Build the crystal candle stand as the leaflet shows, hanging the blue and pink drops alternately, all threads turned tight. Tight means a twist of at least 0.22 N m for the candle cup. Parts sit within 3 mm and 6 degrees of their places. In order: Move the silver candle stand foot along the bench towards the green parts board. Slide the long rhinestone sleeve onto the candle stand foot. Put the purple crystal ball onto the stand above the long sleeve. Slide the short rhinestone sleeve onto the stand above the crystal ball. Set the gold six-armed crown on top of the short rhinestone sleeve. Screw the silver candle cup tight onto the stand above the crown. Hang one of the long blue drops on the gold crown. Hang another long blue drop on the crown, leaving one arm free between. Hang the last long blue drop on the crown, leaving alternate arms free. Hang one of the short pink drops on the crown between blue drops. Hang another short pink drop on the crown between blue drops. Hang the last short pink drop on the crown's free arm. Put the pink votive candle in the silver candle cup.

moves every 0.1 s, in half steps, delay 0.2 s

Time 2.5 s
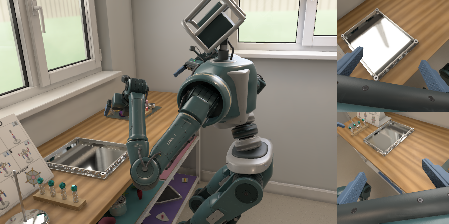C520 R511594638425549456448497586110e613612659 L450607537460569561592527529110e480622450

hold
R500496500 L500496500
R500484500e500484500 L500484500e500484500
R500468500e500466498 L500468500e502468500
R500456500e500456500 L500454500e500456500
R500448500e497452506 L500448500e493450503
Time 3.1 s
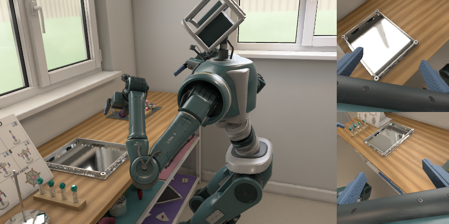C520 R511591638425549456448497586110e613611659 L450605537460569561592527529110e480620450

R500448500e497454506 L500450500e494452501
R500456500e500458502 L500458500e498458500
R500460500e500460500 L500460500e500460500
R500460500e500460500 L500458500e500460500
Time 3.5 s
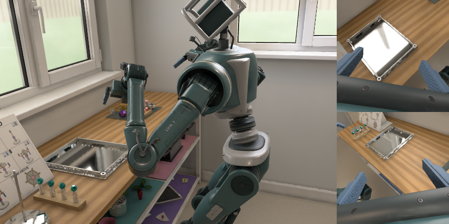C520 R511580638425549456448497586110e613601660 L450594537460569561592528529110e479610450

R500462500e500460498 L500460500e502460500
R500460500e500460498 L500460500e502460500
R500464500e503460496 L500466500e505462497
R500478500e505470493 L500478500e511472496
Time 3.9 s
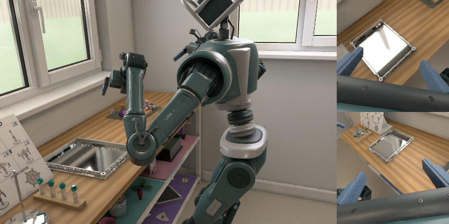C520 R511571638425549456448497586110e613592660 L450585537460569561592527529110e479601450

hold
hold
hold
hold
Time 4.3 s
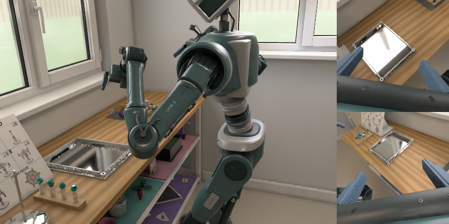C520 R511568638425549456448497586110e613585659 L450581537460569561592527529110e480595450

R500498500 L500498500
B500501502
B501505509
B502512520
B502519533
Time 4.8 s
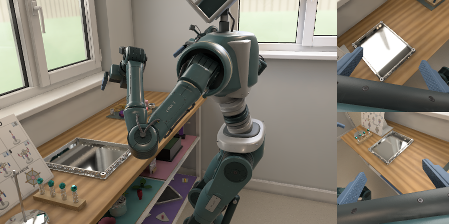C520 R511567638425549456448497586110e613586659 L450581537460569561592528529110e480595450

B503526544
B504530552
B504532556
B503533557
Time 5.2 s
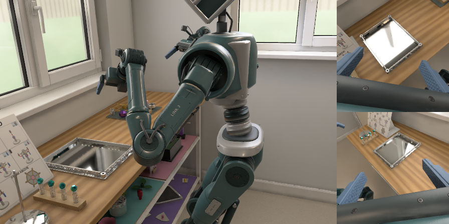C520 R499567627429549449441497580110e599586657 L448581520454569557588528538110e486595436

B503531554
B503528549
B503522540
B502516529
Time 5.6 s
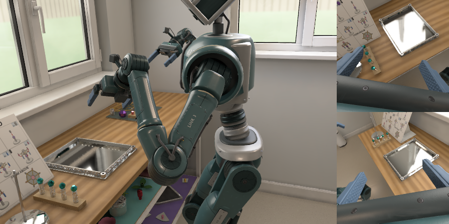C520 R480567602439549438428497569110e574585649 L448581489446569548581527552110e500595413

B501509516
B501504508
B504506513
B508514528
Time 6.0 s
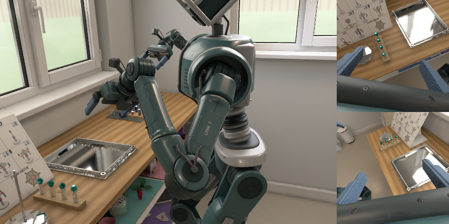C520 R472567588445549433422497562110e561585643 L450581473441568543576527559110e509595401

B512522544
B515528555
B517532562
B517533563
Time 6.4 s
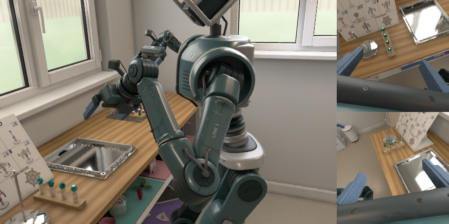C520 R464567577450549428417497556110e548586639 L452581460438569538571528565110e515595393

B517531561
B515526553
B511521541
B507514527
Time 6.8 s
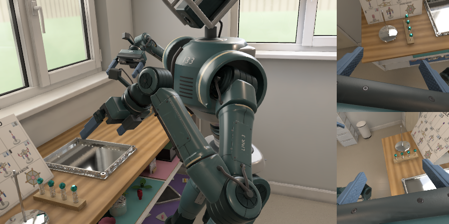C520 R448567545464549420408497539110e519585622 L458581428432569526557527577110e533595375

hold
hold
hold
hold
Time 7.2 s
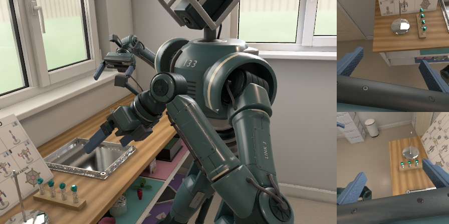C520 R442567529472549418405497531110e507585613 L463581413430568520550527582110e542595367

hold
hold
hold
hold
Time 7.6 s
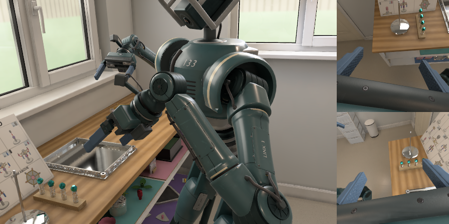C520 R443567531471549418405497531110e507586613 L462581414430569520551527582110e542595368

R498500500
R495500503498502498500
R488500508494504497500e497510495
R484500511493506495500e497518493
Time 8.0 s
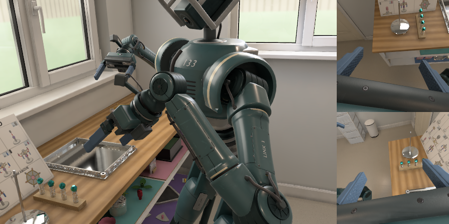C520 R442567531471549418405497532110e507585613 L462581414430569520551527582110e542595368

R477502514491508494500e492522488
R471502515489510492500e490526488
R468504516488512490500e487530485
R464508518486512487500e483534481
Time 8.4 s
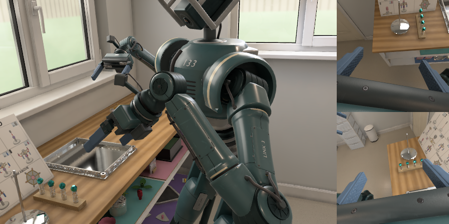C520 R438568533469545416407503536110e506589612 L462581414430569520551528582110e542595368

R458510516485512485500e480536478
R454514516483510484500e474538475
R453518511481510482500e471542470
R448522504480510478500e464542465
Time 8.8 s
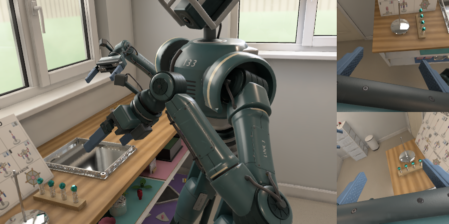C520 R430569537466540415411517543110e502596608 L462581415430569520551528582110e542595368

R446524496480506476500e457540461
R444528485480504476500e451540456
R444530473483502474500e446536453
R444530461485500473500e440530450
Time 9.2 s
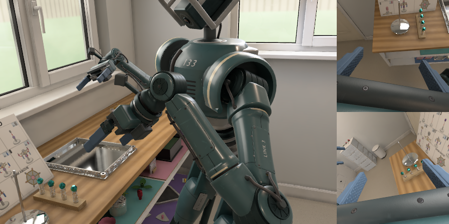C520 R418574537468532411419539544110e495605600 L462581415430569520551528582110e542595368

R447528449487496473500e435524445
R447526435489492473500e432518442
R452524423493490472500e428510439
R452528409501490474500e427504433
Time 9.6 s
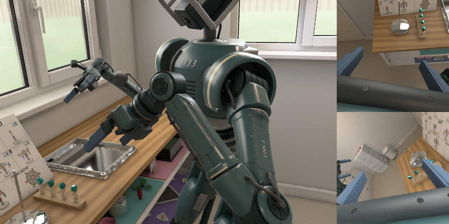C520 R406581527476528407428559537110e481611589 L462581415430569520551528582110e542595368

R456544392510488478500e429498425
R462558379519486483500e433494424
R472562372527486489500e435488422
R481558374532486494500e439480423
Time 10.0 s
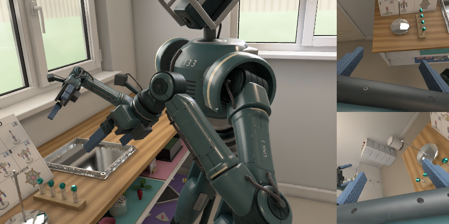C520 R396590506490535407438571533110e465612574 L462581415430569520551528582110e542595368

R488550380535486499500e443472424
R493542389538488503500e447466425
R496536402539488508500
R498530414540490512500
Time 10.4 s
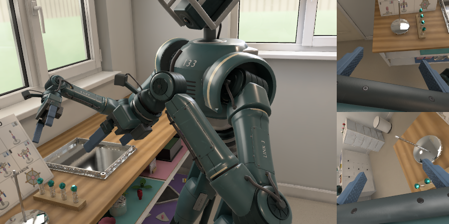C520 R392602479502557418436564543110e452608557 L462581414430569520551528582110e542595368

R498524426540492514500
R495516442538494515500
R491510453535494519500
R489506463533496521500
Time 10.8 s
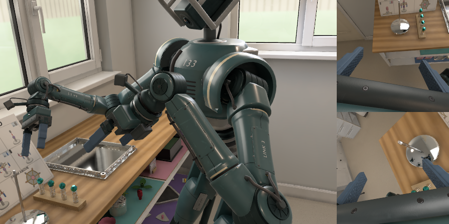C520 R391608462501580440428543555110e442599542 L462581414430569520551528582110e542595368

R487500471531498520500
R486496477527500519500e486460469
R487494483521500516500
R488494490518500514500
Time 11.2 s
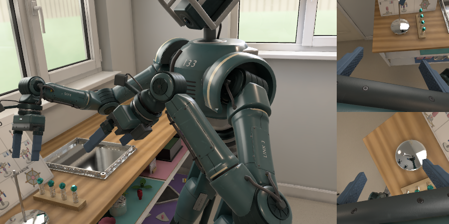C520 R389609454489591461422517561110e438590531 L462581414430569520551528582110e542595368

R491494492512500510500
R495496495509500508500
R496498499505500505500
R498498500
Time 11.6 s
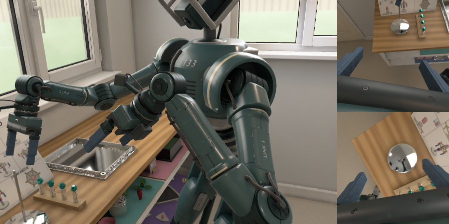C520 R386607452480594472422502562110e436583526 L462581414430569520551528582110e542595368

hold
hold
R494520501500500500478
R485540503500500500460
R479554504498500500460
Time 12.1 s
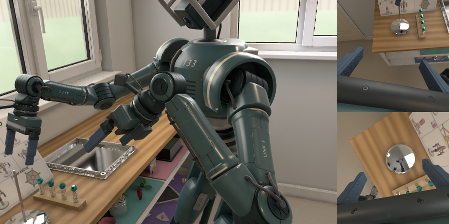C520 R386607452479594473421500562110e436582525 L462581415430569520551528582110e542595368

R479556502498500500460
R484556499500500500461
R491552494500500502461
R493546493
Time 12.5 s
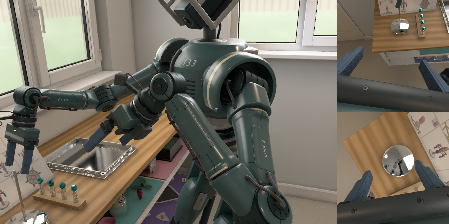C520 R382618453479594473421501562079e437585525 L462581415430569520551528582110e542595368

R495540495
R497530495
R498520498
R500510498
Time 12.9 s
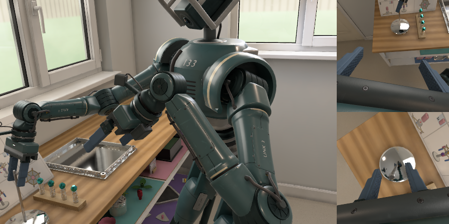C520 R380628452479594473421500562043e439588524 L462581415430569520551528582110e542595368

hold
hold
R500498500500500500460
hold
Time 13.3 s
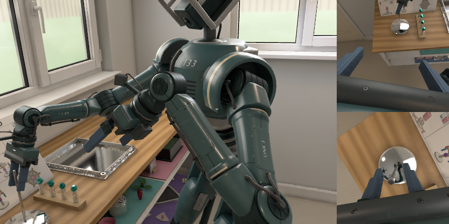C520 R380631452478594473421500562040e439589523 L462581415430569520551528582110e542595368

hold
hold
hold
hold
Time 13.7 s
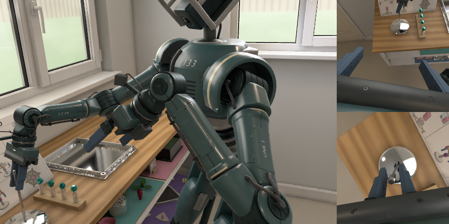C520 R380631451478594473421500562019e439589523 L462581415430569520551528582110e542595368

R502500498
hold
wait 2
R502484498
R502466498
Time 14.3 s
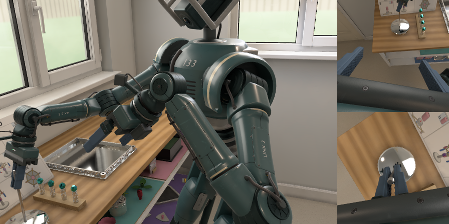C520 R379630452478594473422499562008e439589524 L462581415430569520551527582110e542595368

R504442501498504498500
R503418505498508502500
R507396516497510504500
R511390527498512502500
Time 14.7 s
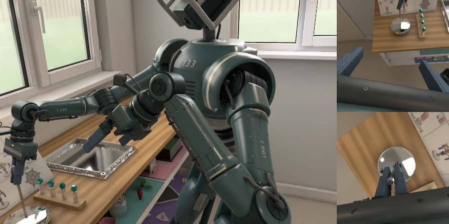C520 R380625452479594474423500564008e438587523 L462581414430569520551527582110e542595368

R512392531500512502500e488476518
R512402531500512502500e491480513
R509422526497510504500e491482517
R508442522497506504500e492484519
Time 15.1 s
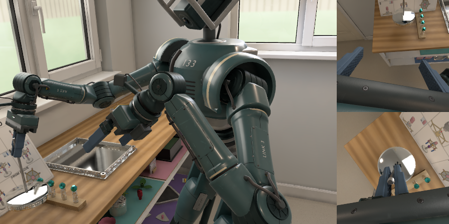C520 R382607456477594476428500569008e435581527 L462581414430569520551527582110e542595368

R507468516e497494516
Re499498504
hold
hold
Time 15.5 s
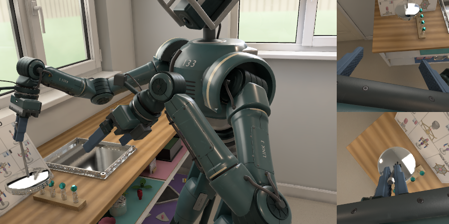C520 R384596461475594477431500573008e434579530 L462581415430569520551527582110e542595368

R502488500
hold
B499499500
B497497500
B495494500
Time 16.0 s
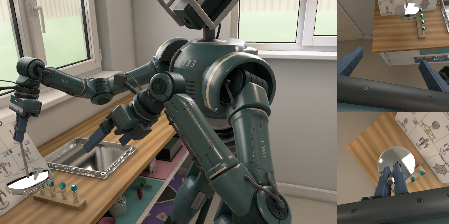C520 R384596461475594477431500573008e434579529 L462581414430569520551527582110e542595368

B492490499
B489487499
B487484500
B484482500
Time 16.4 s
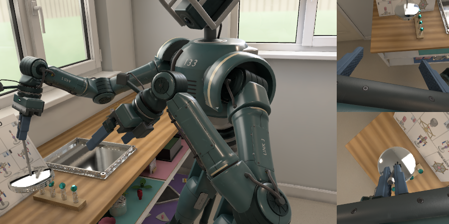C520 R385596465475594477431500573008e435579533 L463581418430569520551527582110e543595371

B482479499
B480476499
B478473499
B475471499
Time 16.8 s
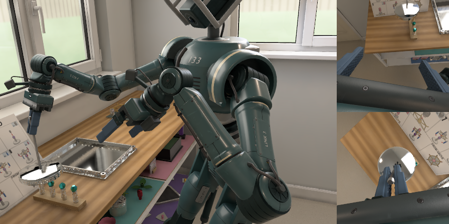C520 R389596475475594477432500573008e439579542 L467581429430569521551527582110e546595380

B473469499
B472467499
B471466499
B470464499
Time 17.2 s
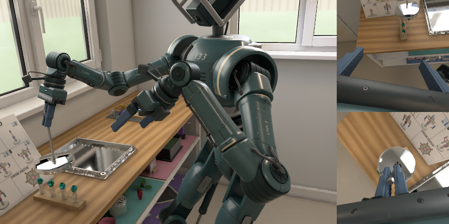C520 R395596492475594477432500573008e444579558 L473581445430569521551527581110e552595396

B469463499
B468462499
B467461499
B467461499
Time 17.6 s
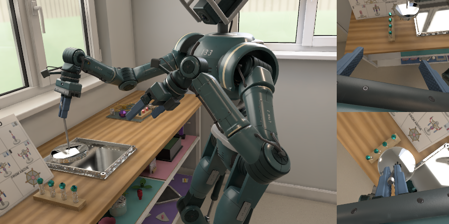C520 R402596512475594477432500573008e452579578 L480581465430569521551527581110e558595415

B467462499
B467462499
B467461499
B468462499
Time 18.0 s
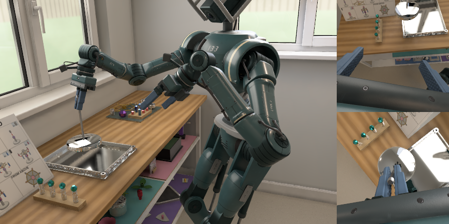C520 R410596534475594477432500574008e460579599 L488581486430569521552527581110e566595436

B469463499
B470465499
B472466499
B473468499
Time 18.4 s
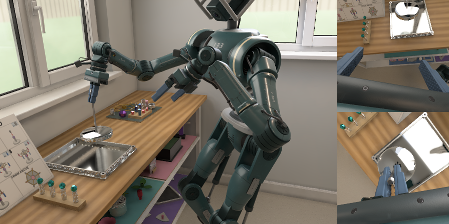C520 R417596554475594477433500574008e468579620 L495581507430569521552527581110e573595456

B474470499
B476472499
B478474499
B481477499
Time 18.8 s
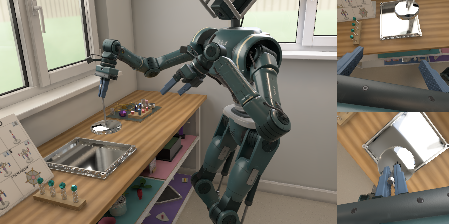C520 R424596572475594477433500574008e474579637 L501581524431569521552527581110e579595474

B483480499
B485483500
B487485500
B490488500
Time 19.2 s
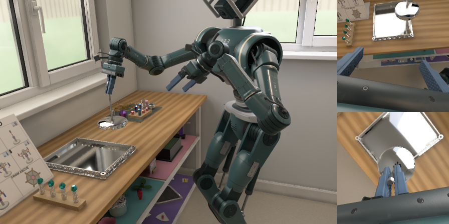C520 R428596583475594477433500574008e479579650 L505581535431569522552528581110e584595486

B493492500
B496495500
hold
hold
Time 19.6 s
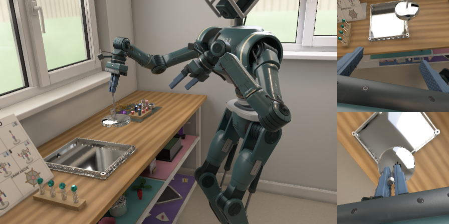C520 R430596590475594477433500574008e482579657 L508581542431569522552528581110e587595493

hold
hold
hold
R507502526500502500500
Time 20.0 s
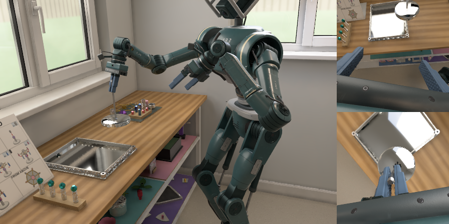C520 R430596590474594477433500574008e482579657 L508581542431569522552527581110e587595493

R511516551500506500500
R513524580500508500500
R514524594500510500500
R517530601500514500500
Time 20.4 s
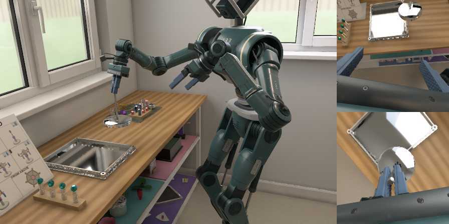C520 R431599595474594477434500575008e483582662 L508581542431569522552527581110e587595493

R518536597502514500500
R516546589500514500500
R515556582500516500500e543540571
R513564568500518500500e544538557
